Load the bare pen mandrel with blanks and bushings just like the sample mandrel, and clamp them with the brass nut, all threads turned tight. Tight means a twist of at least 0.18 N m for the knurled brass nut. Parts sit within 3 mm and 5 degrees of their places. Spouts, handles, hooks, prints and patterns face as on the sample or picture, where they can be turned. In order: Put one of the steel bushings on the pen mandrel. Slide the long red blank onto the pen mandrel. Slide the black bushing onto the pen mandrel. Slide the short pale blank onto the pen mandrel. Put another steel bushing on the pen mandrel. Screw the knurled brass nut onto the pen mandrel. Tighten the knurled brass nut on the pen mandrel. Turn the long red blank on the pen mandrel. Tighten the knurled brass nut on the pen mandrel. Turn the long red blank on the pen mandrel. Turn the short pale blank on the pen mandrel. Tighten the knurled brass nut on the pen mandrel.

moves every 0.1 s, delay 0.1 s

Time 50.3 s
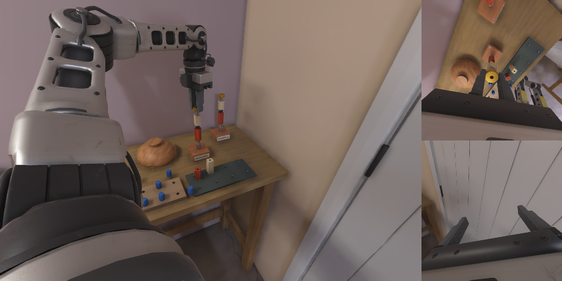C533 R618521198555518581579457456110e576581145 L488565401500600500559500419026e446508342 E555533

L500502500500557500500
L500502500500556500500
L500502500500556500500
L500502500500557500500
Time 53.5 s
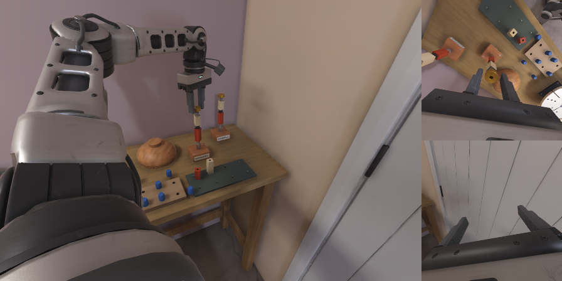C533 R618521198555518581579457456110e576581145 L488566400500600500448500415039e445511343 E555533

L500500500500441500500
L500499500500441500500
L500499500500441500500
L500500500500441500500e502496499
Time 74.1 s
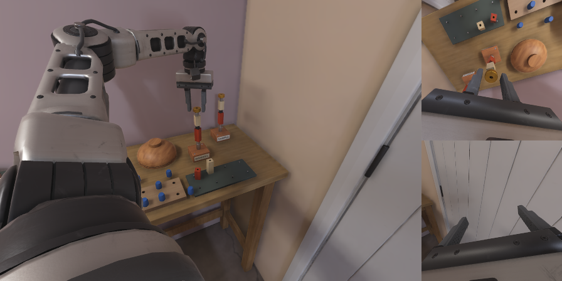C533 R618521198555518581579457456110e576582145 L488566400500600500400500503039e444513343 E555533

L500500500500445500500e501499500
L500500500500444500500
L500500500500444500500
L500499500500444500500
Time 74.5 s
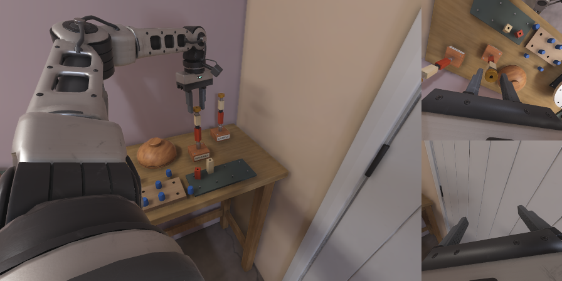C533 R618521198555518581579457456110e576581145 L488566400500600500431500427039e445512343 E555533

L500500500500444500500
L500500500500444500500
L500500500500444501500e502497500
L501500500500444500500
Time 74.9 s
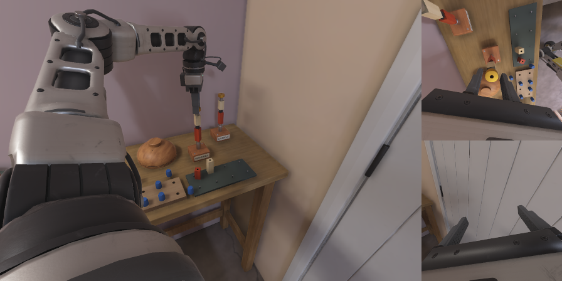C533 R618521198555518581579457456110e576581145 L488566400500600500509500400039e446509342 E555533

L500500500500444500500
L500500500500445500500
L500500500500445500500
L500500500500444500500
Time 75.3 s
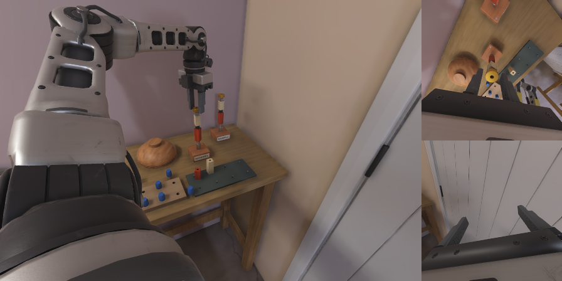C533 R618521198555518581579457456110e576581145 L488566400500600500580500440039e446507342 E555533

L500500500500444500500
L500500500500444501500
L500500500500444501500e503494498
L500500500500444500500
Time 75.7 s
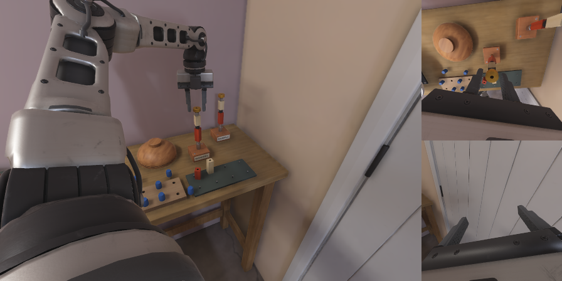C533 R618521198555518581579457456110e576581145 L488566400500600500598500520039e448504341 E555533

L500500500500453500500
L500499500500475500500
L500500500500493500500
hold
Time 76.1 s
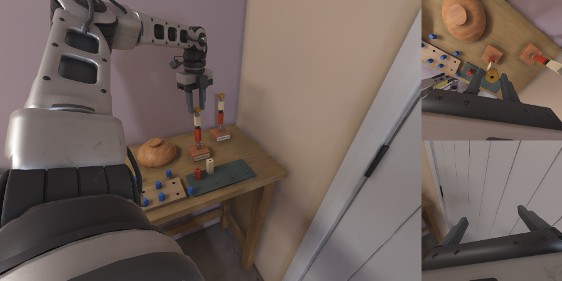C533 R618521198555518581579457456110e576582145 L488566400500600500574500568039e449502340 E555533

hold
L500500500500500500481
hold
hold
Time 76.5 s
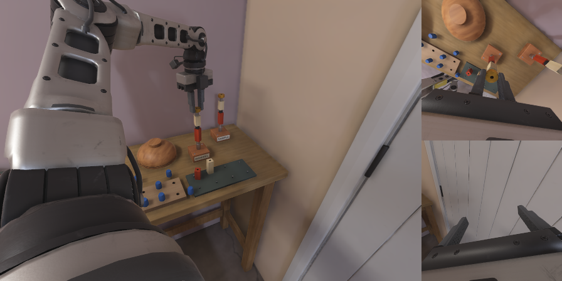C533 R618521198555518581579457456110e576582145 L488566401500600500573500568026e449502340 E555533

hold
L500500499500509500493
L500500499500532500500
L500500499500551500500
L499500499500558500500
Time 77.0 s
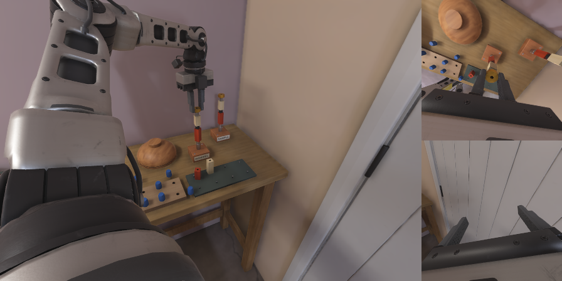C533 R618521198555518581579457456110e576582145 L488566400500600500586500551026e449503341 E555533

L499500499500559500500
L499500499500559500500
L499500499500559500500
L499500499500559500500
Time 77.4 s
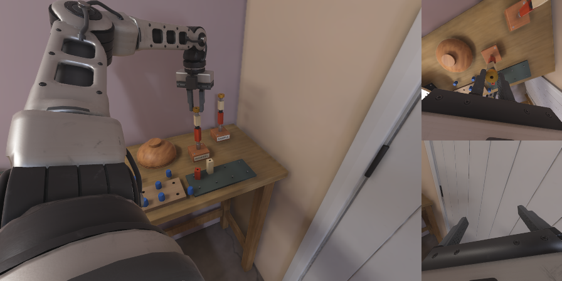C533 R618521198555518581579457456110e576582145 L488566400500600500594500466026e447506341 E555533

L499500499500559500500
L499500499500559500500
L499500499500550500500
L499500499500527500500
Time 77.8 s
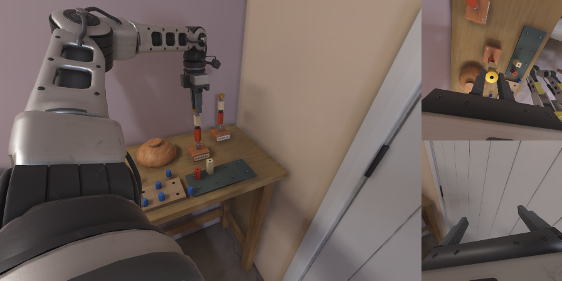C533 R618521198555518581579457456110e576582145 L488566400500600500534500406026e446508342 E555533

L499500499500508500500
hold
hold
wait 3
L499500499500518500500e498505501
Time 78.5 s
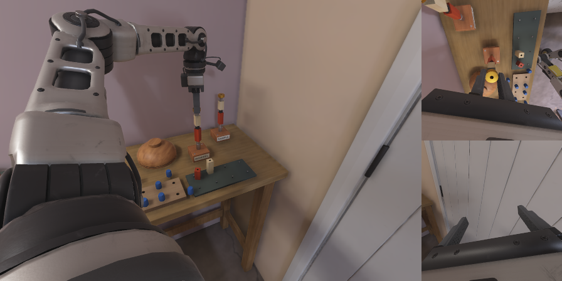C533 R618521198555518581579457456110e576582145 L488566400500600500510500401026e446509342 E555533

L499500499500532500500
L499500499500524500500
hold
hold
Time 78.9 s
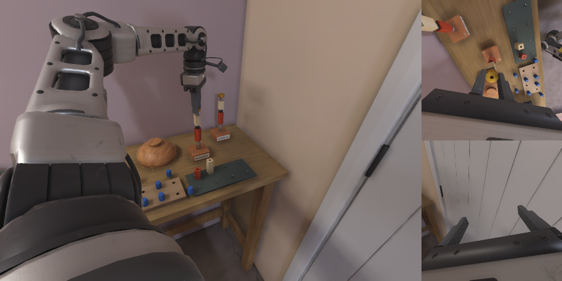C533 R618521198555518581579457456110e576581145 L488566400500600500480500402026e445510342 E555533

hold
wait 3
L499500500500524500500
L499500500500548500500
L499500500500557500500
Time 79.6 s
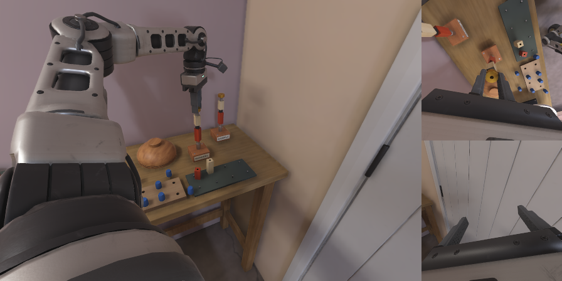C533 R618521198555518581579457456110e576581145 L488566400500600500465500406026e445511343 E555533

L499500500500558500500
L499500500500558500500
L499500500500554500500
L499500500500535500500
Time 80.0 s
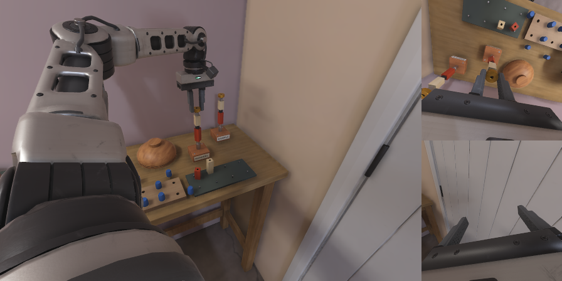C533 R618521198555518581579457456110e576581145 L488566400500600500406500465026e445512343 E555533

hold
hold
hold
hold
hold
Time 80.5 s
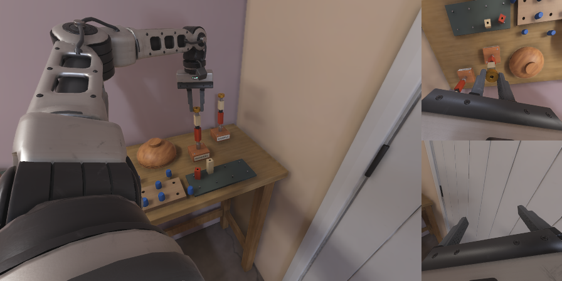C533 R618521198555518581579457456110e576581145 L488566401500600500400500493026e444512343 E555533

hold
L499500499500520500500e499503501
L499500499500534500500
L499500499500526501500
hold
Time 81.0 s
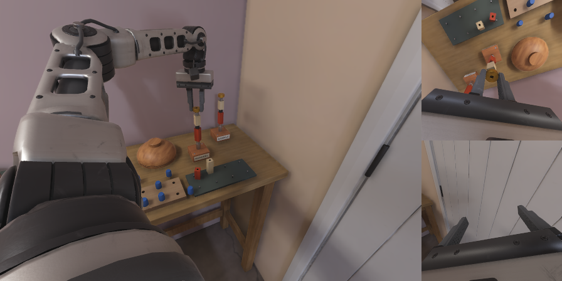C533 R618521198555518581579457456110e576581145 L488566401500600500402500521026e444513343 E555533

hold
hold
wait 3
L499500499499503500513
hold
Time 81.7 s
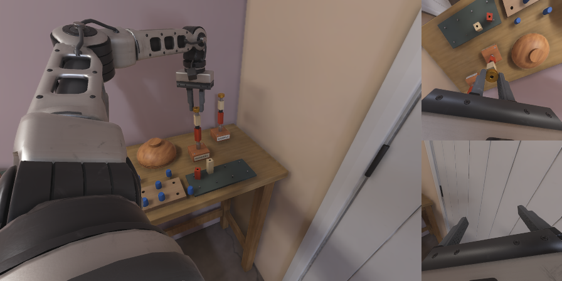C533 R618521198555518581579457456110e576581145 L488566401500600500403500524026e444513343 E555533

hold
hold
L501500500500488500500
L501500500501465500500
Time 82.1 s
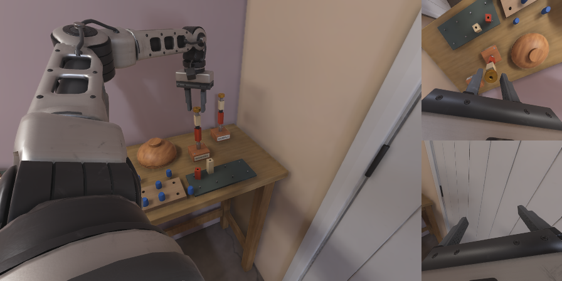C533 R618521198555518581579457456110e576581145 L488566400500600499404500526039e444513343 E555533

L500500500501450501500e500500500
L500500500500446500500
L500500500500445500500
L500499500500444500500
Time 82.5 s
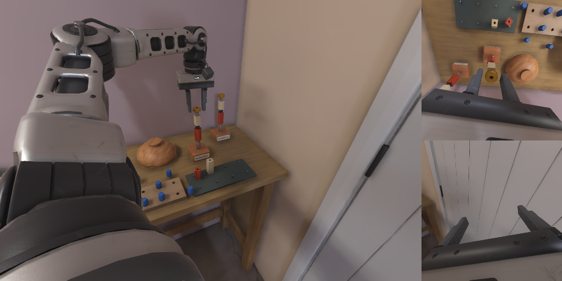C533 R618521198555518581579457456110e576581145 L488566400500600500407500463039e444513343 E555533

L500500500500445500500
L500500500500445500500
L500500500500445500500
L500500500500445500500e500498499
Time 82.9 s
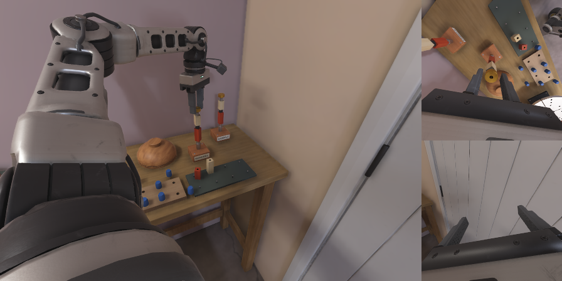C533 R618521198555518581579457456110e576581145 L488566400499600500466500406039e446510343 E555533

L500500500501445500500
L500500500500445500500
L500500500500445500500
L500500500500445500500
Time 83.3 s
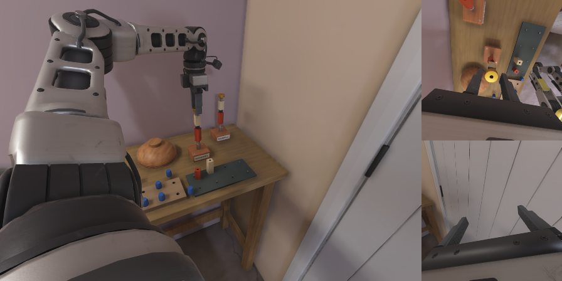C533 R618521198555518581579457456110e576581145 L488566400500600500546500411039e446509342 E555533

L500500500500445500500
L500500501501444500500
L500500500501444500500e502495499
L500500500500445500500
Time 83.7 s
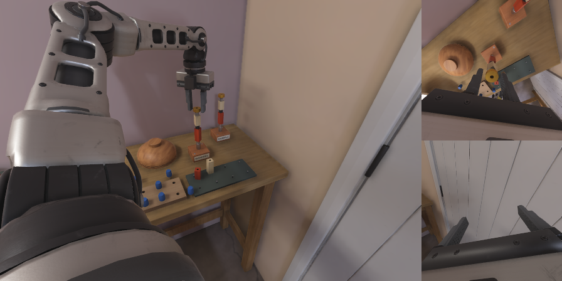C533 R618521198555518581579457456110e576581145 L488566400500600500597500475039e447505341 E555533

L500500500500458500500
L500500500500480500500
L500499500500495500500
hold
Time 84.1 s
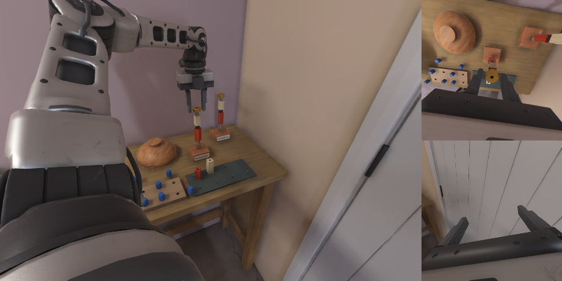C533 R618521198555518581579457456110e576581145 L488566400500600500594500533039e448504341 E555533

hold
L500500500500500500481
hold
hold
